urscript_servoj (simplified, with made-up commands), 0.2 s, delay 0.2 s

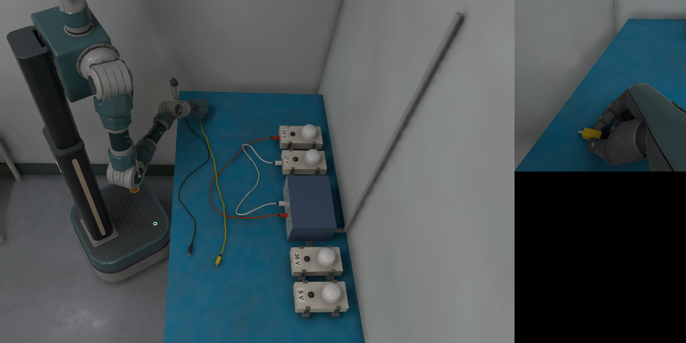R joints -10 15 -34 106 -19 -40 89, 437 26 765, 30 60 -74, 90 -43 1, 1, tips 15 35 125, 15 60 126, 7 43 74, -10 40 66, -21 39 59. Torso joints 749. Base. Camera -192 -1138 2224, 37 43 -82, 83 -55 9
servoj([-0.1683, 0.2649, -0.5953, 1.8565, -0.3348, -0.7044, 1.5486])
rq_move(251)
set_thumb([0.015, 0.035, 0.125])
set_index([0.015, 0.060, 0.126])
set_middle([0.007, 0.043, 0.074])
set_ring([-0.010, 0.040, 0.066])
set_little([-0.021, 0.039, 0.059])
set_torso([0.749])
set_base([0.000, 0.000, 0.0000])

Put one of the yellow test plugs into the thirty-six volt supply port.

servoj([-0.1769, 0.2533, -0.5884, 1.8743, -0.3476, -0.7256, 1.5509])
rq_move(255)
set_thumb([0.019, 0.068, 0.108])
set_index([0.022, 0.028, 0.108])
set_middle([0.007, 0.043, 0.071])
set_ring([-0.010, 0.040, 0.063])
set_little([-0.021, 0.039, 0.056])
set_base([0.000, 0.000, -0.0002])
